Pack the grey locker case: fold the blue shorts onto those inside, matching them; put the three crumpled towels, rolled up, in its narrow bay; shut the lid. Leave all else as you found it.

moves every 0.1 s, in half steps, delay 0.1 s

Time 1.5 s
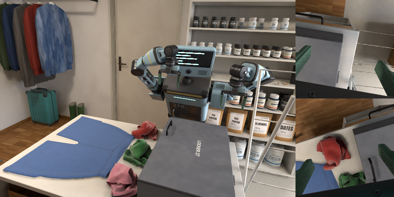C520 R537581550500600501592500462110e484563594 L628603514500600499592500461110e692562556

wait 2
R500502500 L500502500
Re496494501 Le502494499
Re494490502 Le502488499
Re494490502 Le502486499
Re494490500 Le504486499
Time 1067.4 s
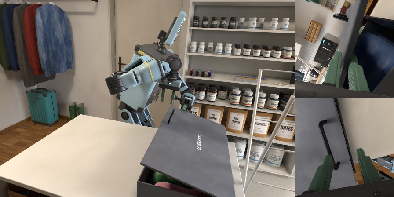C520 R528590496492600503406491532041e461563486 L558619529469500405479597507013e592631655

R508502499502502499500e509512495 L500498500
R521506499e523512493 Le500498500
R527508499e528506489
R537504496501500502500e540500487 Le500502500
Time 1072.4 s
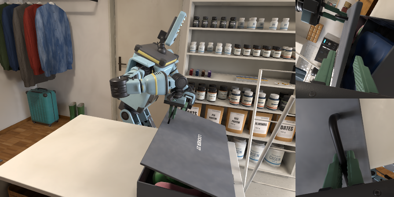C520 R537613496490599503405489531010e466567485 L561618538468499405478597507039e596631664

L519492538
L519488534500500500509
L520486529
L519486525
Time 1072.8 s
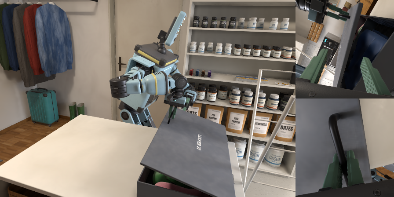C520 R537613496490599503405489531010e466567485 L565617546468500405479597507060e600629672

L511490515
hold
hold
hold
R502504499499502498500
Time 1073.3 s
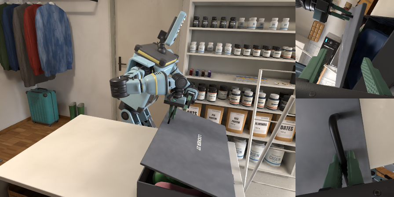C520 R537613496490599503405489531010e466567485 L568615549468500405479597507060e602626676

R500508500
R500512500499502498500
R498516501499502496500 L502500499
R498520501
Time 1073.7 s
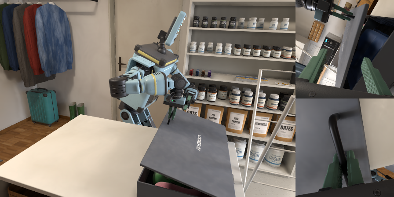C520 R536614496491600503405490531010e464567485 L567615549468499405479597507060e602626676

R498522501499502496500
R498524501498500494500
R500524500498500494500
R500524500499502496500
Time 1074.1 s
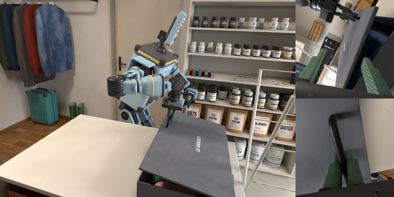C520 R535619496494600501405494531010e461566486 L568615549468499405479597507060e602626676

R502522499499502496500
R502522499499502496500
R504520499499502496500
R504518501499500496500
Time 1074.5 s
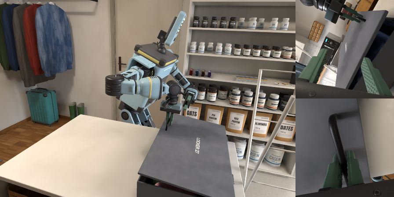C520 R534624496497600500405497531010e459565487 L567615549468499405479597507060e602626676

R506514500
R506508500501502497500
hold
hold
